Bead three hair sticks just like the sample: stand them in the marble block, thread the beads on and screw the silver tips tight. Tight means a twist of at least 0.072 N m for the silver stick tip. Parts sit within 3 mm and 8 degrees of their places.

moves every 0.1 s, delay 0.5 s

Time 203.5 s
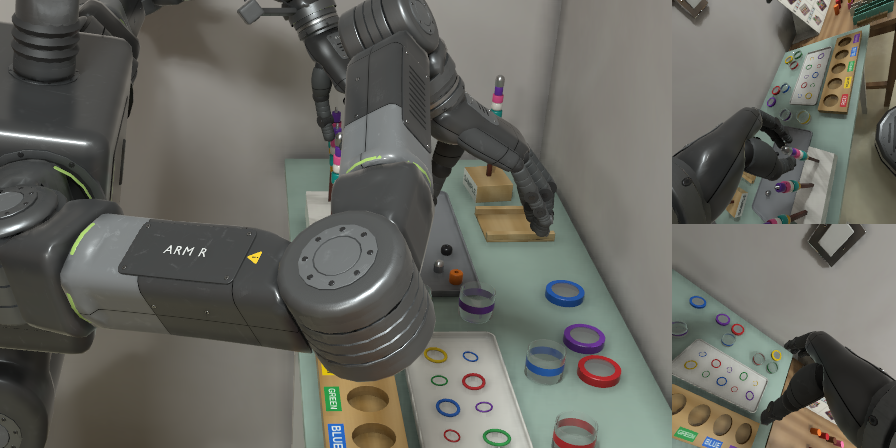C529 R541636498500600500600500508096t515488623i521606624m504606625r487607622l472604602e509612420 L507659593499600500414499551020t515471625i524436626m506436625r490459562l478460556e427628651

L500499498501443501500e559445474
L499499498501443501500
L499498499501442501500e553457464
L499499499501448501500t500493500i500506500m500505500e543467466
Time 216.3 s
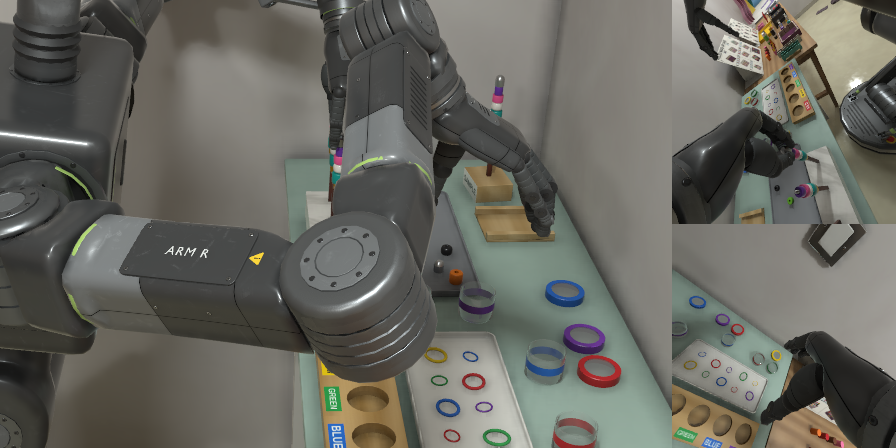C529 R541636498500600500600500508096t515488623i521606624m504606625r487607622l472604602e509612420 L508659592500600500489500599004t516463624i524446625m506442625r490458556l478459551e441618650

L498499499500449500500t500505500i500493500m500496500r500501502l500501501
L498498499500445500500t499503500i500493500m500497500r500503503l501503503
L499498498500445500500t499502500r500501506l501502505
L500498498500446500500i499498500r500501504l500501503
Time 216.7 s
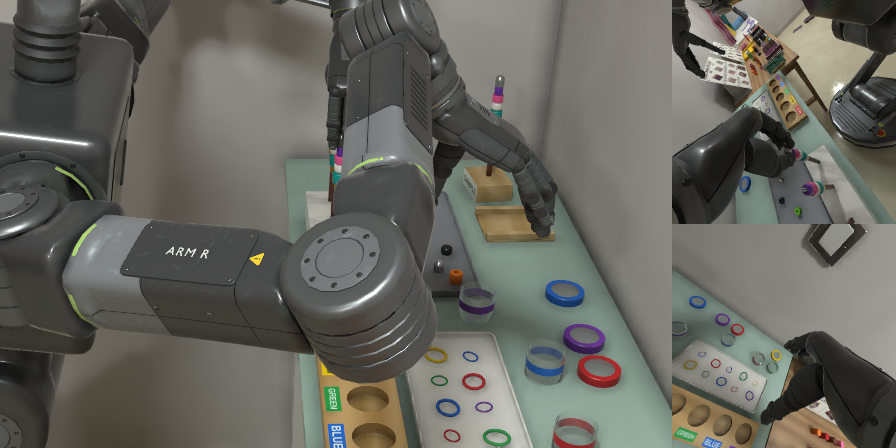C529 R541636498500600500600500508096t515488623i521606624m504606625r487607622l472604602e509612421 L508659592500600500490500599008t516465624i524444626m506440626r490458556l478459551e439619650

L500499498500447500500r500500503l500500502
L500499498500448500500r500500502l500500502
L500499498500449500500r500500502e525476497
L500498498500447500500r500500502l501500502
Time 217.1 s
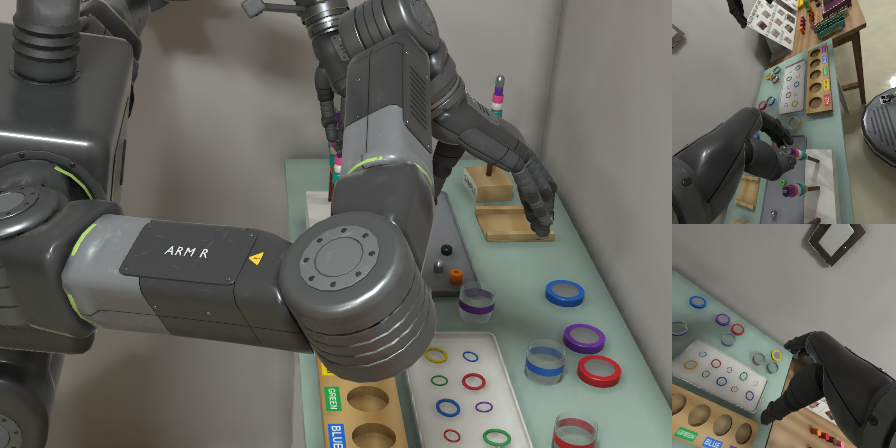C529 R541635498500600500600500508096t515488623i521606624m504606625r487607622l472604602e509612421 L507659593500600501431499572018t516469624i524437626m506436626r490460559l479461553e428627651

L501498498501446500500r500500502l501500502e548452489
L500499498501445501500r500500502
L500499499501444501500e558447470
L500499498501443501500l500500501
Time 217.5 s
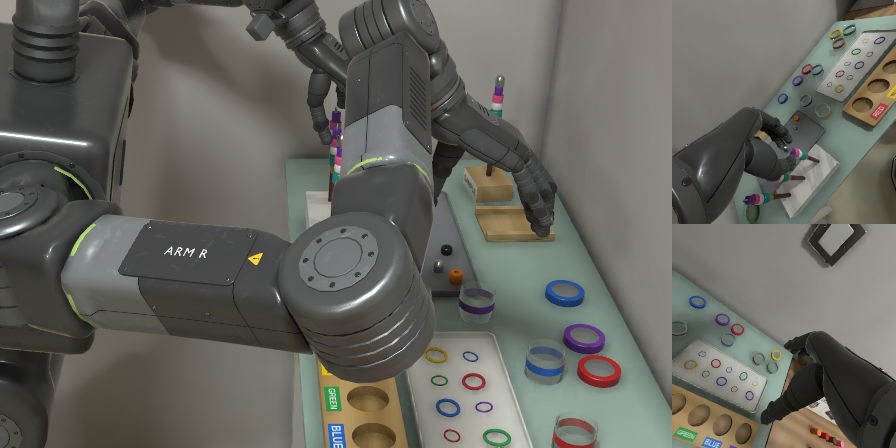C529 R541636498500600500600500508096t515488623i521606624m504606625r487607622l472604602e509612421 L507659592499600500400499509018t516470624i523436626m506436626r490460563l478461557e432624651

L500499499501442501500i500501500m500501500e551462464
L499499499501449501500t500495500i500506500m500506500e539469466
L499499499501459501500e525473472
L498498499501474501500i500506500m500506500
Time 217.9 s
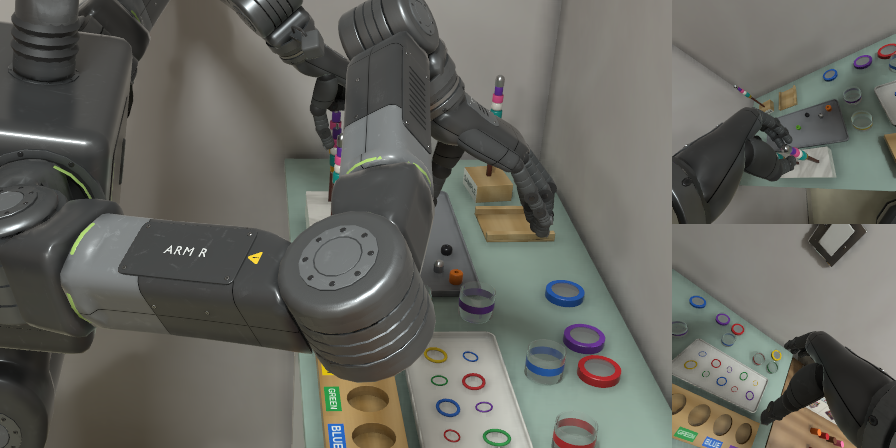C529 R541636497500600500600500508096t515488623i521606624m504606625r487607622l472604602e509612421 L508659592500600499420499440019t515470624i523436626m506436626r490460565l479461559e451606645

L499498500500487500500t499496500i500506500m500506500
Lt499500500i500507499m500501499
Lt500496499i500502499m500502499
Lt501491497i499502499m500504498r500500498l500499498
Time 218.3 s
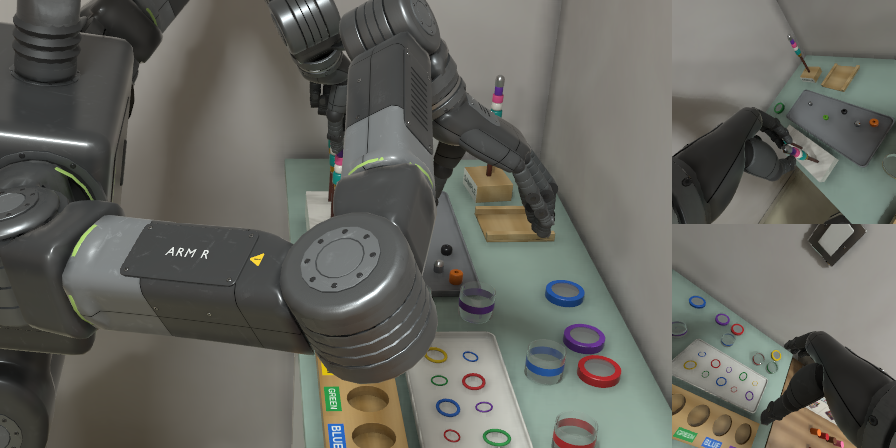C529 R541636497500600500600500508096t515488623i521606624m504606625r487607622l472604602e509612421 L508659592500600500478500402013t516467624i523439626m506439626r490460566l479461560e467593633

L499499499t502489497i499502499m499505498r500500497l501500497
Lt501491497r500500497l501500497
Li499504498r500500497l501500497
L499499499500508500500r500500497
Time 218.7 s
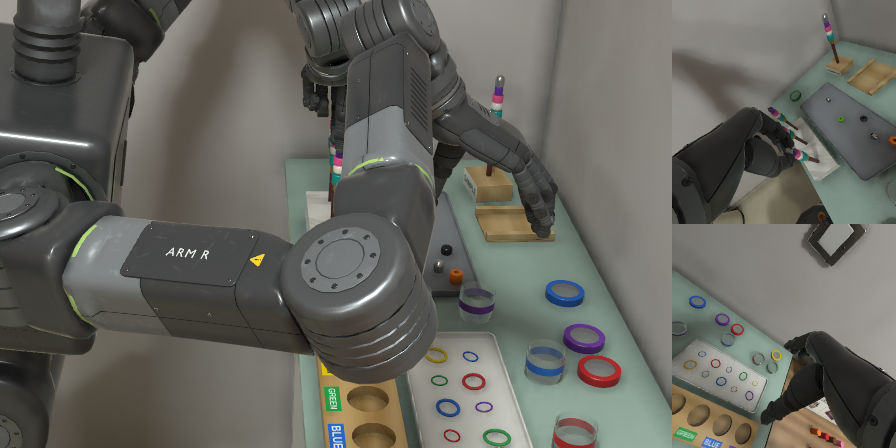C529 R541636497500600500600500508096t515488623i521606624m504606625r487607622l472604602e509612421 L508659592500600500496500400008t515466625i524445626m507443626r490460566l479461560e468591631

L499499499500519500500r500500497l500500498
L498499500500534500500r500500497l500500498
L498499500500546500500l500499498e466516527
L498498500500554500500t501491498r500499498l500499498
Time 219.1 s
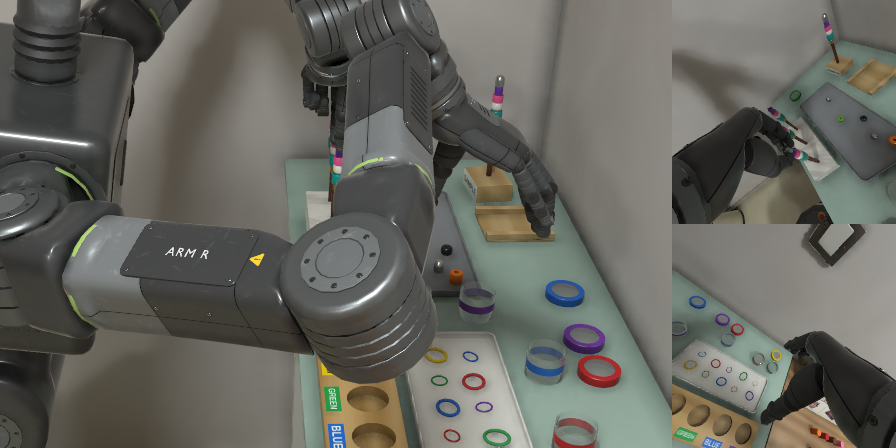C529 R541636497500600500600500508096t515488623i521606624m504606625r487607622l472604602e509612421 L508659592500600500495500400006t515464624i524444626m506443626r490460563l479461557e468591631

L498498500500556500500t500490497i499505498m500505498r500499498
L499498500499556500500i499506498l500499499
L499499500499555499500r499499499l500499499
L499498500500554498500
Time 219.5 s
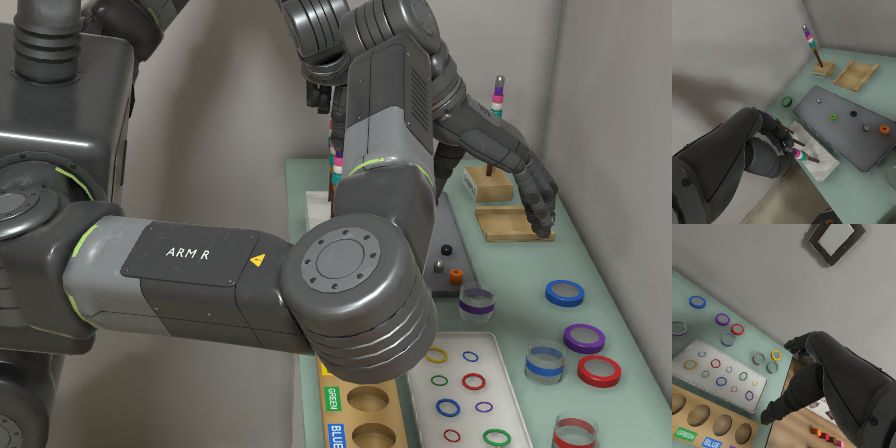C529 R541636497500600500600500508096t515488623i521606624m504606625r487607622l472604602e509612420 L508659592499600500464500407005t516464624i524444625m506444625r490460559l479461554e461595637

L499499500500553499500r500499499l500499499
L499498500500552499500
L500498500499552500500
L500498500499553500500r500498499
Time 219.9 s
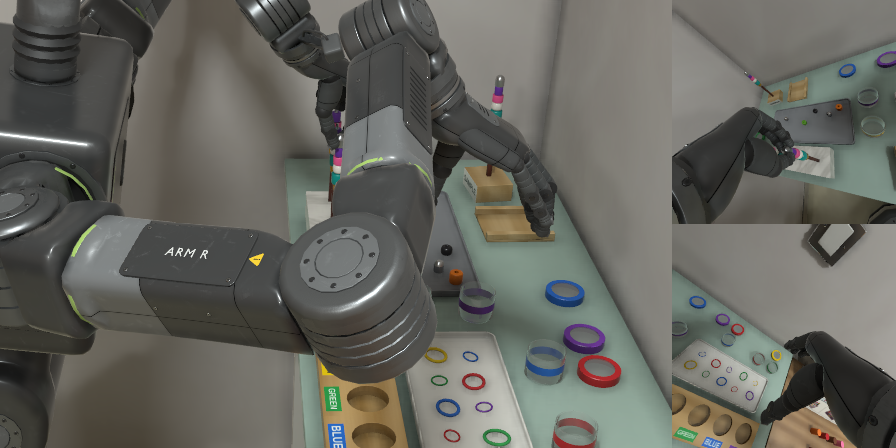C529 R541636498500600500600500508096t515488623i521606624m504606625r487607622l472604602e509612421 L507659592498600500414498448005t516464624i524444625m506444625r490459557l479460552e446608647

L500499500499554500500
L500499499499554499500
L500498499500556499500
L500498499500554499500e532475495
